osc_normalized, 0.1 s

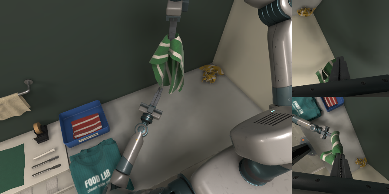R 588 -72 698, 11 -8 -99, 81 -57 14, 3. L 625 -48 327, 60 -75 27, 73 66 19, 2. Base. Camera 54 279 1119, 56 -23 -79, -42 -91 -4

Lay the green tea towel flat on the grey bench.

[0.000, 0.000, 0.000, 0.000, 0.000, 0.000, 0.91, 0.000, 0.000, 0.000, 0.000, 0.000, 0.000, 1.00, 0.000, 0.000, 0.000]
